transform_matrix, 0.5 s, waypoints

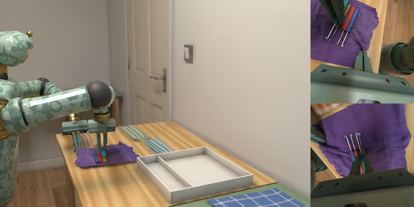R 506 8 41, -1 0 -100, 99 -13 -1, 12. L 418 99 24, 0 -61 -79, -100 -1 1, 2. Base. Camera 189 -1307 521, 39 90 -21, 92 -40 -1
right matrix: 0.132 0.991 -0.008 0.506 0.991 -0.132 -0.003 0.008 -0.004 -0.008 -1.000 0.041; gripper: 0.012
left matrix: 0.008 -1.000 -0.002 0.418 -0.790 -0.005 -0.614 0.099 0.613 0.006 -0.790 0.024; gripper: 0.002
base: 0.000 0.000 0.000

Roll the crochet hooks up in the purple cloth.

right matrix: 0.131 0.991 -0.008 0.528 0.991 -0.131 -0.003 0.004 -0.004 -0.008 -1.000 0.040; gripper: 0.010
left matrix: 0.007 -1.000 -0.001 0.418 -0.790 -0.005 -0.613 0.099 0.613 0.006 -0.790 0.024; gripper: 0.004
